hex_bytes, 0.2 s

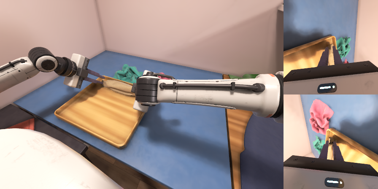R 5 348 403, -5 66 75, -30 70 -64, 18. L -212 349 502, 37 71 60, 30 -70 65, 18. Base. Head 32 42. Camera 398, 0 67 74, 100 0 0

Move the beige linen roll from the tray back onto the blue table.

81A7FC7277C87FD817DBB81880273B8388037FFDC2800800800800800
